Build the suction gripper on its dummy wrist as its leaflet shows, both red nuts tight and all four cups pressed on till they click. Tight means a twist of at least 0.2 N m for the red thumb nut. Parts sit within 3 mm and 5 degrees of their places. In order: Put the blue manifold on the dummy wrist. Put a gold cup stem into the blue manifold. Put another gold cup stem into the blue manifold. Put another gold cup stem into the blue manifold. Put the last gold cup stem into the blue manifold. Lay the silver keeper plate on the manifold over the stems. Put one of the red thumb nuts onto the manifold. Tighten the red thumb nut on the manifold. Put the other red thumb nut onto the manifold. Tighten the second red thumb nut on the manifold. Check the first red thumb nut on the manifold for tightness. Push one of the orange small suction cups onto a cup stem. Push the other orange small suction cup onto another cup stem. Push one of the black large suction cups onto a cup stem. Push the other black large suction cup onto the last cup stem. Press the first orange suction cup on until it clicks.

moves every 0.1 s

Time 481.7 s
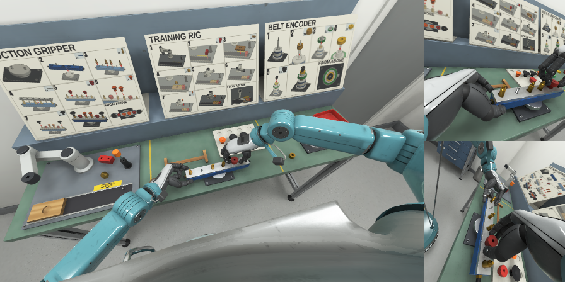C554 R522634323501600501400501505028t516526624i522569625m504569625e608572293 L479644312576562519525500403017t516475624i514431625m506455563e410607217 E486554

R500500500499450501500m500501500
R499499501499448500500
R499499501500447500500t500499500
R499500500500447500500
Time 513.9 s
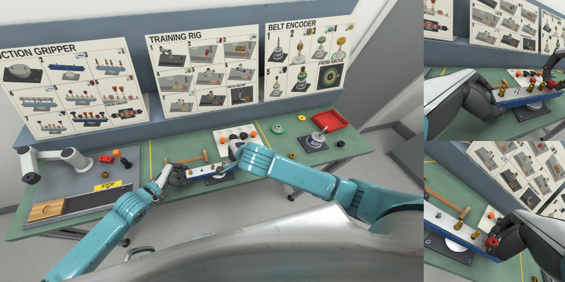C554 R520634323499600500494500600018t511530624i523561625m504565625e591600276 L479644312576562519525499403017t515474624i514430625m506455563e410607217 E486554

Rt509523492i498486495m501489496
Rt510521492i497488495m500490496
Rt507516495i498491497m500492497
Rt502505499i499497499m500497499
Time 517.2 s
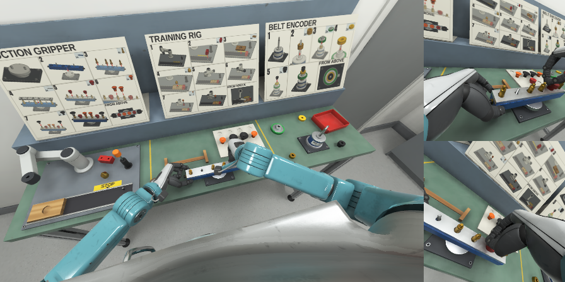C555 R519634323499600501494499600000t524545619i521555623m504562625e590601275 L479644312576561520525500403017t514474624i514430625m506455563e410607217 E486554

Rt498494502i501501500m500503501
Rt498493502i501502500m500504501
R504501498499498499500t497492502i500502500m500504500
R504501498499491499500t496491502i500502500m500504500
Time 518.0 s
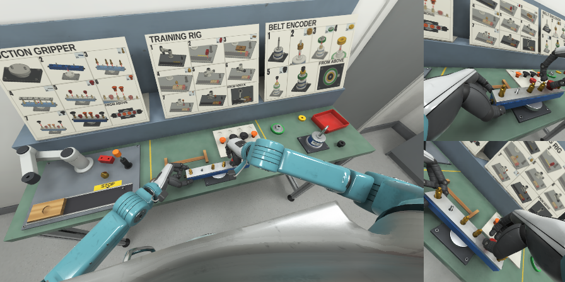C554 R521634323500600500463500593026t522529623i522568624m504570625e599595278 L479644312576562519525500403017t515474624i514431625m506455563e410607217 E486554

R506502498500475499500t483471504
R501500500500483501500t494495500 L500500500500500500500
Rt500507499
Rt503511500
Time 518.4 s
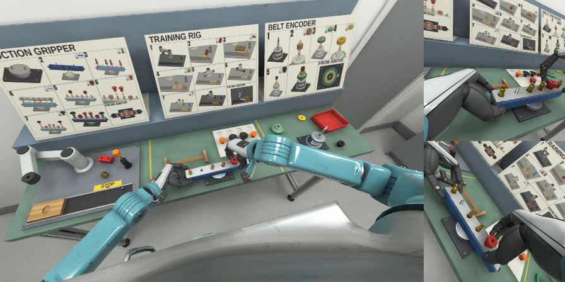C554 R521634323500600501445499584037t512518624i521569625m504570625e605588280 L479644312576562520525500403017t515474624i514430625m506455563e410607217 E486554

Rt503508500i500501500
Rt502503500i500498500m500497500
R499500500t501507500i500495500m500495500
R498500500t501505500m500495500
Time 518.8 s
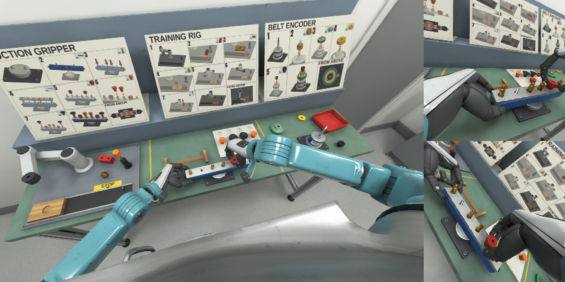C554 R521634323499600501445499584027t515525625i521567625m504567625e605588280 L479644312576562520525500403017t515474624i514431625m506455563e410607217 E486554

Rt500505500i500495500m500495500
Rt500505500i500501500m500495500
Rt501507498i500496499m500498499
R499500499499503499500t502521493i500487496m500494497
R499500500499515500500t502524491i499484495m501493496
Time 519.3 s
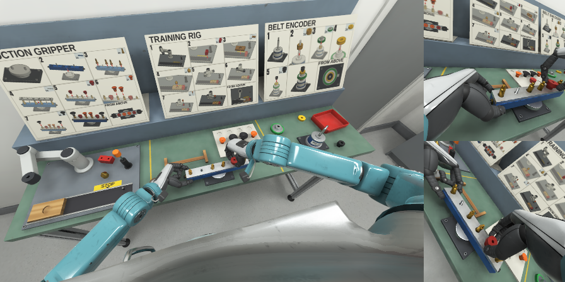C554 R521634323500600500447500585020t515529624i521564625m504565625e604589280 L478644312576562520525500403017t515475624i514431625m506455563e410607217 E486554

R499500500500527500500t502522492
R500499501501533500500t503524491i499485494m501491496
R500499501500533500500t505527489i499483493m500489495
R500499501500521500500m500489496
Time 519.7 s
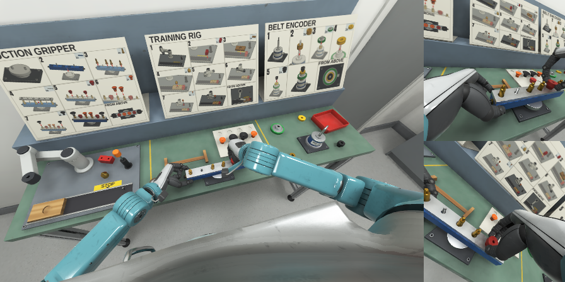C554 R520634323499600500487500599019t513530624i522562625m504565625e593599276 L479644312576562520525500403017t515474624i514431625m506455563e410607217 E486554

R500499500500508499500t507530487i498482493m500488495
R501499500t507529488i499483494
hold
Rt505521493i499487496m501491497
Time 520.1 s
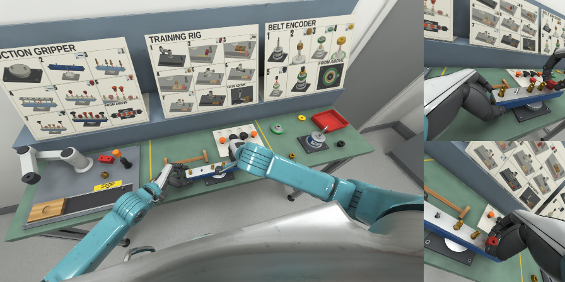C554 R520634323500600500494500600018t514531624i523562625m504565625e591601275 L479644312576562520525500403017t515474624i514431625m506455563e410607217 E486554

Rt501507498i499496499m500497499
Rt499499500i499501500m500501500
Rt499499500i499501500m500501500
Rt500499500i499502500m500502500
Rt500499500i499502500m500502500
Rt500494500i500505500m500505500
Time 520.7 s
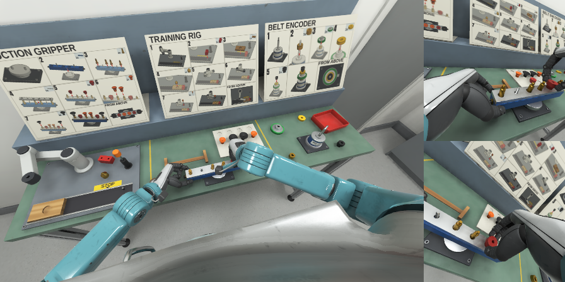C554 R520634323500600500494500600025t513528624i521566625m504568625e591600276 L479644312576562520525500403017t515475624i514431625m506455563e410607217 E486554

Rt501491500i500509500m500506500
Rt502493500i500507500
Rt502497500i500503500
hold
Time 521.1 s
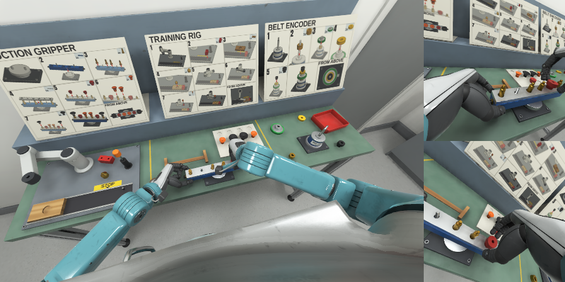C554 R520634323500600500494500600038t515520624i521573625m504573625e591600276 L479644312576562520525500403017t515475624i514431625m506455563e410607217 E486554

hold
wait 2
R500497500
R500488501500498500500
R501480503500495500500
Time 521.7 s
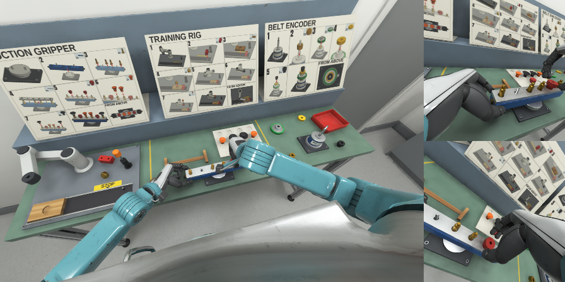C554 R520631323500600500492500600038t515520624i521573625m504573625e591600276 L479644312576562520525500403017t515475624i514431625m506455563e410607217 E486554

R502480507500490500500
R503485511500484500500
R504491513500482500500e521480512
R504496513500481500500
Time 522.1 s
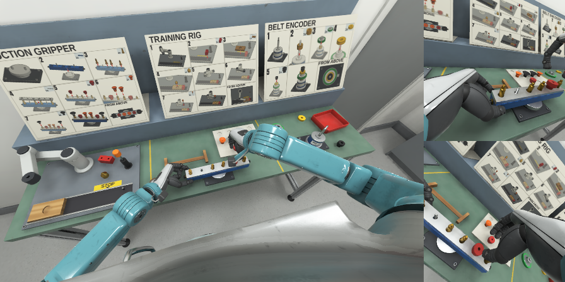C554 R522625328501600500470500595038t515520624i521573625m504573625e596594281 L479644312576562520525500403017t515475624i514431625m506455563e410607217 E486554

R504499513500481500500
R504499512500482501500
R504500513500482501500
R504502513500481500500
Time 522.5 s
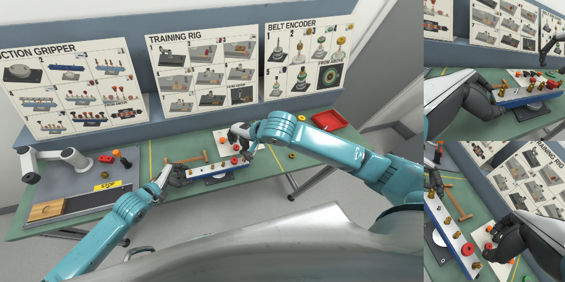C554 R524625333500600500444500583038t515520624i521573625m504573625e604586284 L479644312576562520525500403017t515475624i514431625m506455563e410607217 E486554

R504503513500481500500
R504504512500482500500
R504506512500482501500
R504508513500482501500
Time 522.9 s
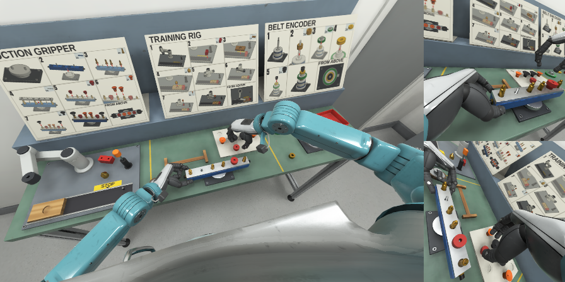C554 R525628339500600500424500564038t515520624i521573625m504573625e607580287 L479644312576562520525500403017t515475624i514431625m506455563e410607217 E486554

R504508513500482500500
R504509513500481500500
R504511513500481500500
R503512512500482500500
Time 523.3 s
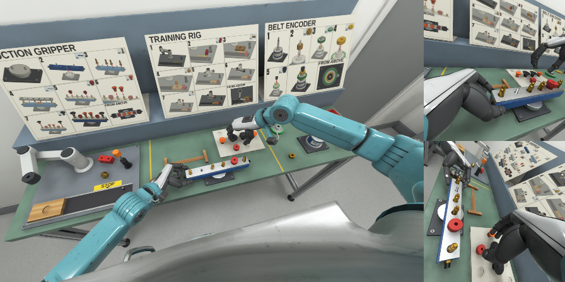C554 R527632344500600500409500541038t515520624i521573625m504573625e606578291 L479644312576562520525500403017t515475624i514431625m506455563e410607217 E486554

R502516509500486500500
R502519506500490500500
R502516503501494500500
R500510501
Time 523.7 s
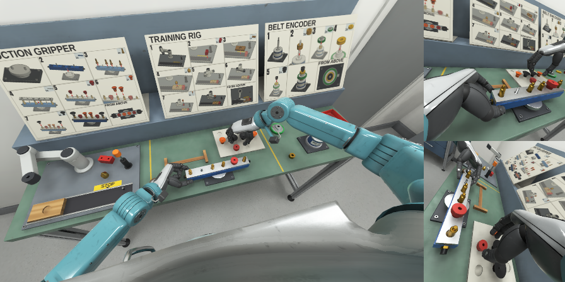C554 R528639347500600500404499529038t515520624i521573625m504573625e602580293 L479644312576562520525500403017t515475624i514431625m506455563e410607217 E486554

R500505500
R500503500
hold
hold
hold
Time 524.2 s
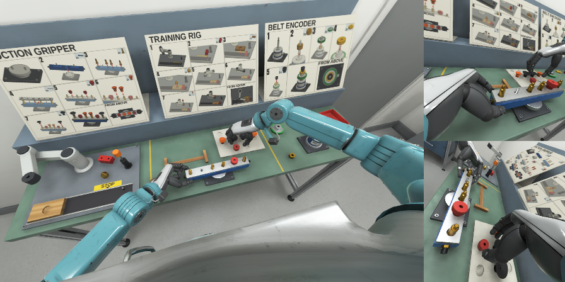C554 R528640347500600501404500529038t515520624i521573625m504573625e602580293 L479644312576562520525500403017t515475624i514431625m506455563e410607217 E486554

R500509500
R500518500
R499520500
R499515500
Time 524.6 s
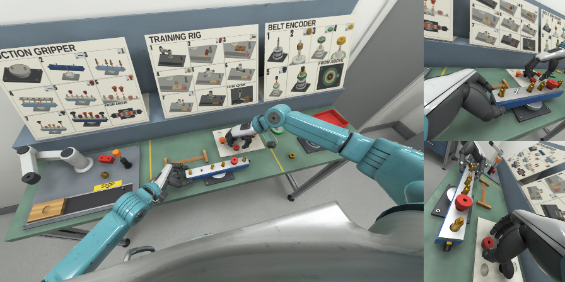C554 R527646347500600500404500529038t515520624i521573625m504573625e600583292 L479644312576562520525500403017t515475624i514431625m506455563e410607217 E486554

R500508500
hold
hold
hold
Rt500505500i500495500m500495500
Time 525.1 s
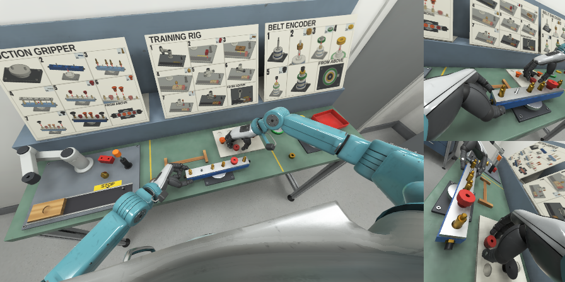C554 R527648347500600501404500529038t515520624i521573625m504573625e599583292 L479644312576562520525500403017t515475624i514431625m506455563e410607217 E486554

hold
Rt500505500i500495500m500495500
Rt500504500i500495500m500495500
Rt500504500i500495500m500495500
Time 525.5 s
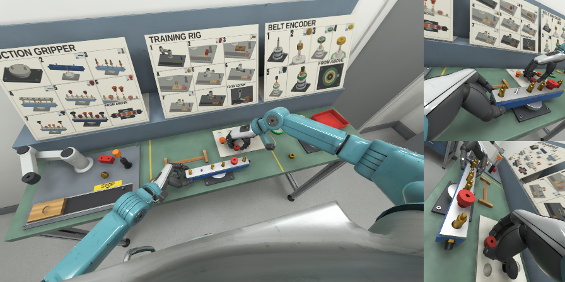C554 R528648347500600501404500529026t515526624i521566626m504567625e599583292 L479644312576562520525500403017t515475624i514431625m506455563e410607217 E486554

Ri500495500m500495500
Rt500504500i500499500m500495500
Rt500499500m500494500
Rt500504499i500496499m500499499
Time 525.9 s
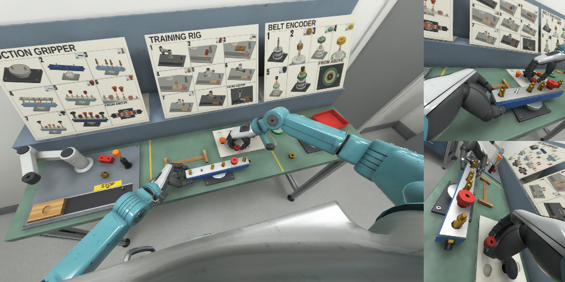C554 R527648347500600501404500529023t515526625i521565626m504563626e599583292 L479644312576562520525500403017t515475624i514431625m506455563e410607217 E486554

Rt501509498i499492498m500498498
Rt501511497
Rt501510498m501497499
Ri500493498
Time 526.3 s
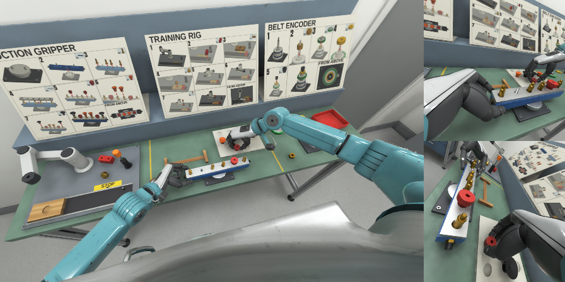C554 R528648347500600501404500529021t515528624i521564626m504563625e599583292 L479644312576562520525500403017t515475624i514431625m506455563e410607217 E486554

Ri500492498
Rm500496499
Rt501510498
hold
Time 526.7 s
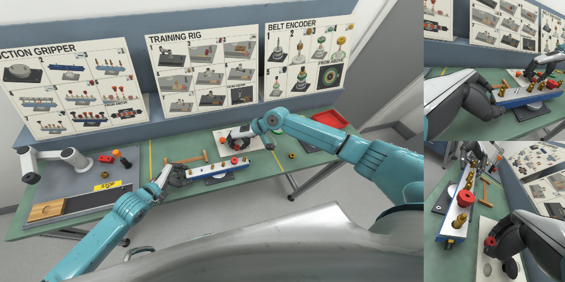C554 R527648347500600501404500529021t515528624i521563626m504563625e599583292 L479644312576562520525500403017t515475624i514431625m506455563e410607217 E486554

R500495500t501511497
R499485499
R498471498t501512497i499492498
R496458497m500496498
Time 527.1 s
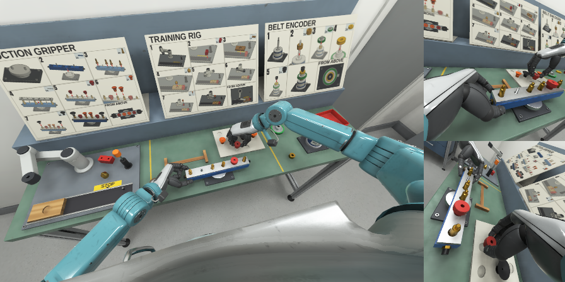C554 R527639346500600501404500529020t515528624i521564626m504563626e601581292 L479644312576562520525500403017t515475624i514431625m506455563e410607217 E486554

R490455491t501512497i499491497
R481460483t501513496i500490497
R471473475
R463488469
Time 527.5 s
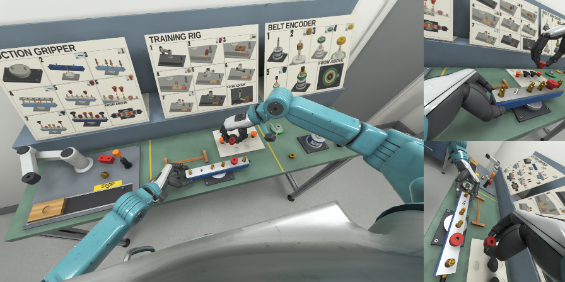C554 R517624338500600501404500529020t515528624i522563626m504563625e602578295 L479644312576562520525500403017t515475624i514431625m506455563e410607217 E486554

R459498465499500500500
R458500463
R459500464
R461501466
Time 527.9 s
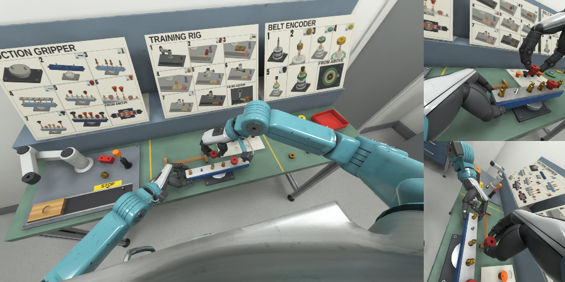C554 R499624322500600500404500529020t515528624i522563626m504563625e593585296 L479644312576562520525500403017t515475624i514431625m506455563e410607217 E486554

R468503473
R479507482
R489509489
R495508495
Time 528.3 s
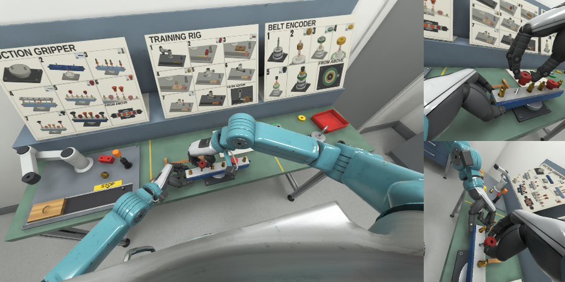C554 R491627315500600500404500529020t515528624i522563626m504563625e584590295 L479644312576562520525500403017t515475624i514431625m506455563e410607217 E486554

R498505498
R500503500
hold
hold
hold
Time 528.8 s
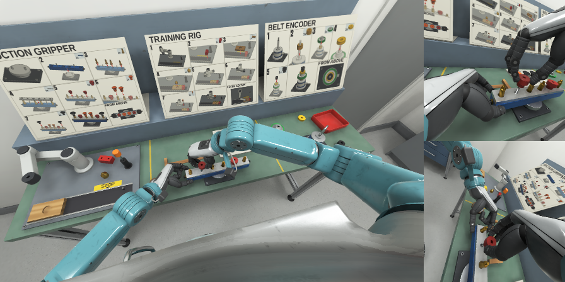C554 R491628315500600500404500529020t515528624i522563626m504563625e584591295 L479644312576562520525500403017t515475624i514431625m506455563e410607217 E486554

R498503499
R498507498
R498509499
R500508500
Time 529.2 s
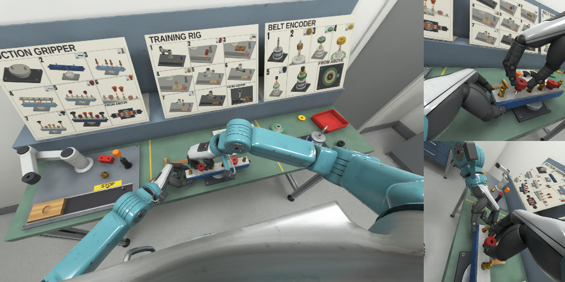C554 R490631315500600500404500529020t515528624i522563626m504563625e584592294 L479644312576562520525500403017t515475624i514431625m506455563e410607217 E486554

R500506500
R500505500
R500504500
hold
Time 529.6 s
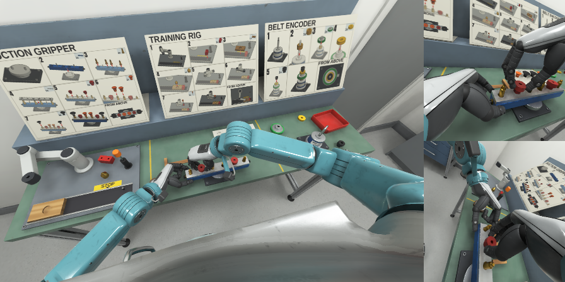C554 R490633315500600500404500529020t515528624i522563626m504563625e584593293 L479644312576562520525500403017t515474624i514431625m506455563e410607217 E486554

hold
R500501500500511500500
R500501500500524500500t501512497i499492497
R499502499500538500500
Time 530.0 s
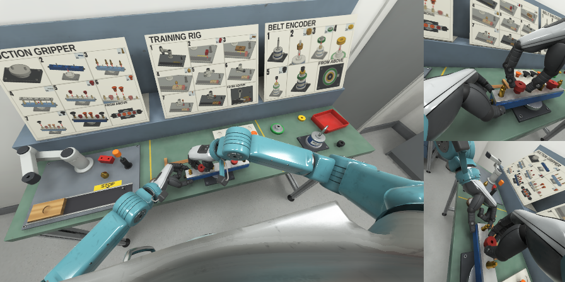C554 R490633315500600500414500550020t514528624i522563625m504563625e583595290 L479644312576562520525500403017t515474624i514431625m506455563e410607217 E486554

R499502500500549500500
R500501500500554500500t503511498i499492498e463528471
R500501500500554500500
R500501500501549499500i499492498
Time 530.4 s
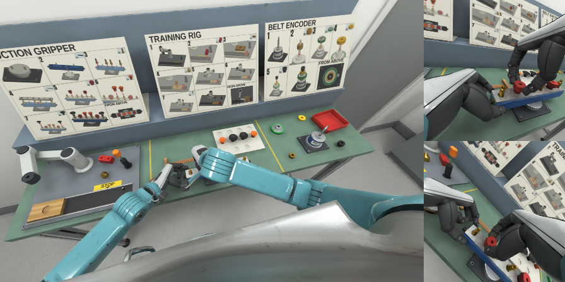C554 R490633315499600500473500596020t514528624i521563625m504563625e568606279 L479644312576562520525500403017t515475624i514431625m506455563e410607217 E486554

R500501500501541499500m501497499
R500501500500525500500
R500501499500510500500
hold
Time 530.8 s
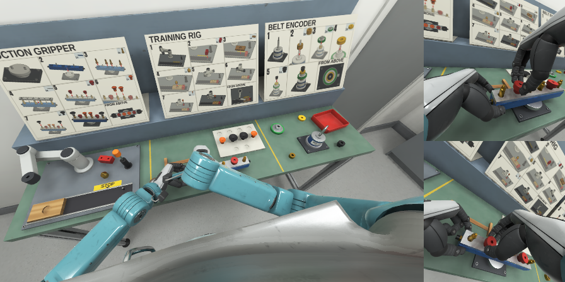C554 R490633315499600500503500600020t514528624i521563626m504563625e557609273 L479644312576562520525500403017t515475624i514431625m506455563e410607217 E486554

hold
R500502499500491499500t502508498i499494498m500497499
R500502499500480499500t501503500i500498500m500499500e522495510
R500501499500466500500t500499500i500501500m500501500
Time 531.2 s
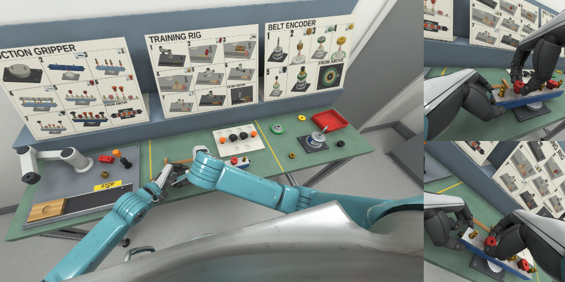C554 R490633315500600501483500599022t515528624i521564626m504564625e561609275 L479644312576562520525500403017t515474624i514431625m506455563e410607217 E486554

R501502499499454500500i500501500m500502500
R501501499499448500500t499498500i500501500m500502500
R501500499500446501500t499497500i500502500m500502500e543471532
R501499500500446501500t499496500i500503500m500503500
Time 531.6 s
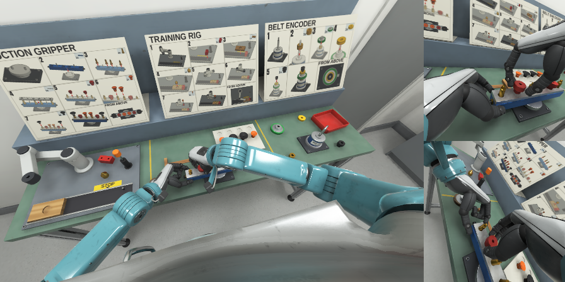C554 R491634315501600501419500559027t514525624i521567626m504566626e579600286 L479644312576562520525500403017t515475624i514431625m506455563e410607217 E486554

R502499501499447501500t500498500
R501499501499447501500m500502500
R501499502499447501500
R500499502499447500500e484480526
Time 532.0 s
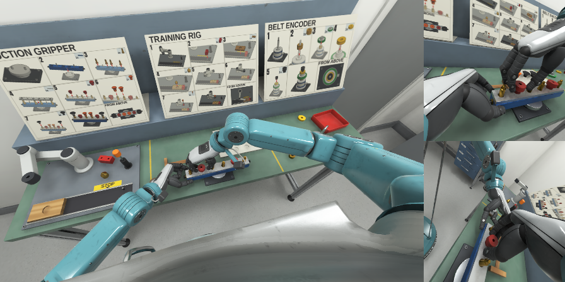C554 R492634315501600501401501485030t514524624i521569626m504569626e584586300 L479644312576562520525500403017t515475624i514431625m506455563e410607217 E486554

R499498501499447500500
R499498500499447501500
R499499500499447500500i500500499m500502500
R499500500500447500500
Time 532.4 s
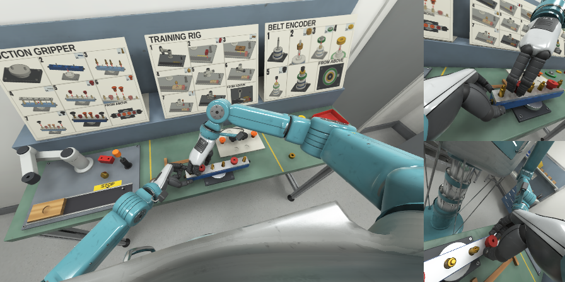C554 R491634315500600501441500419030t514524624i521569625m504569625e570581309 L478644312576562520525500403017t515474624i514431625m506455563e410607217 E486554

R499499500500447500500
R499499500500447499500t501500500
R499499500500448499500
R499499500500452499500e458480505
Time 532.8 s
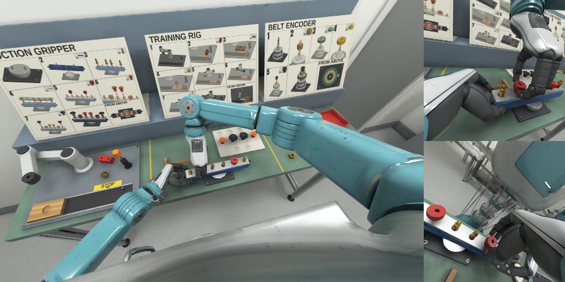C554 R491634315499600500514500401031t515524624i521569625m504570625e550576313 L479644312576562520525500403017t515475624i514431625m506455563e410607217 E486554

R499500500500460499500e467477506
R500500501501476499500
hold
hold
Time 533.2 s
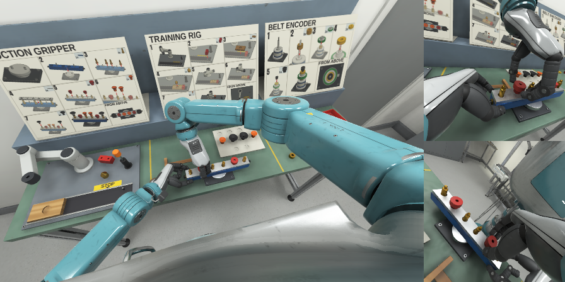C554 R491633315500600500542500409031t515524624i521569625m504570625e541570314 L479644312576562520525500403017t515475624i514431625m506455563e410607217 E486554

hold
Rt500503500i500498500m500497500
R500500500500501500500t500505500i500496500m500495500
R500500500500502500500t500505500m500495500
R500500500500504500500t500504500i500496500m500496500
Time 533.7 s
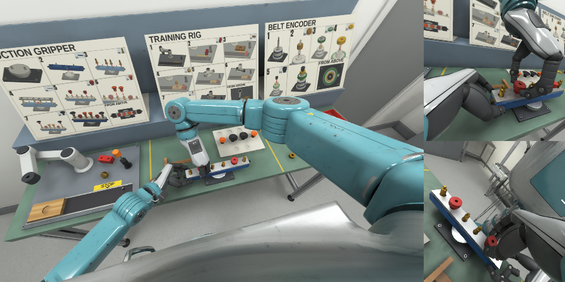C554 R491633315500600500540500408023t515528625i521566625m504565625e541570314 L479644312576562520525500403017t515475624i514431625m506455563e410607217 E486554

R500500500500512500500t500505499i500498500m500499500
R500500500500522500500t501515496i499492498m500496498
R501500500500535500500t502524492i499487496m500493497
R501500499500546501500t503520493i499488496m500494497e541508501
